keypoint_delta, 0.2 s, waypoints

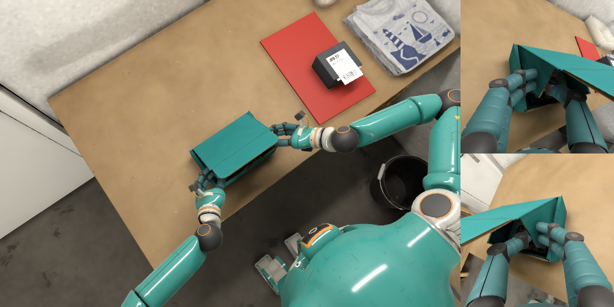R 124 984 315, -78 57 25, 55 44 71, 1, tips 0 -11 146, 12 6 146, -12 8 146. L -55 987 195, -1 58 81, 85 -43 32, 1, tips 0 10 146, 12 -7 146, -12 -8 147. Base. Camera 1112, 0 97 25, 100 0 0

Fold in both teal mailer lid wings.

R500502500498499495503503501t500498500i500501500m500501500 L499501501498502498506498501t500491496i500502500m500510496 B500500500
